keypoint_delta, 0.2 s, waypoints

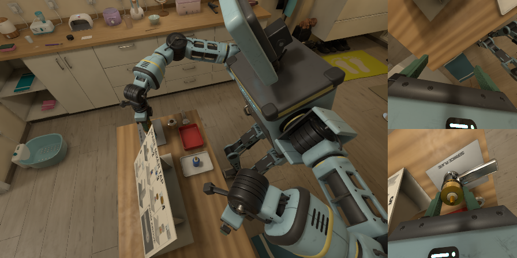R -260 700 563, -1 100 1, -5 -1 100, 48. L 103 586 121, 0 100 0, 57 0 82, 110. Base. Camera 825, -2 80 60, 100 3 0

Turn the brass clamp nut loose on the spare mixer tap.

R499500499529500521475500482 L500500500 B500500500
